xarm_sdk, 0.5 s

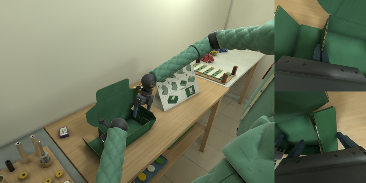R 663 -184 82, 5 24 -97, -20 -95 -24, 110. L 724 68 24, 53 -11 -84, -20 -98 0, 3. Base. Camera 211 551 770, 47 -71 -53, -83 -56 2
right.set_servo_cartesian([663.2, -184.1, 82.0, -165.9, 0.0, -11.6])
right.set_gripper_position(850)
left.set_servo_cartesian([723.9, 67.6, 24.1, 179.8, -32.8, -11.4])
left.set_gripper_position(20)
base.move(0.0, 0.0, 0.0)

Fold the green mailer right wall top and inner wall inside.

right.set_servo_cartesian([654.8, -221.8, 57.8, -162.4, 0.0, -11.7])
right.set_gripper_position(749)
left.set_servo_cartesian([723.5, 65.3, 20.7, 179.9, -32.8, -11.2])
left.set_gripper_position(0)
base.move(0.1, 0.2, 0.0)
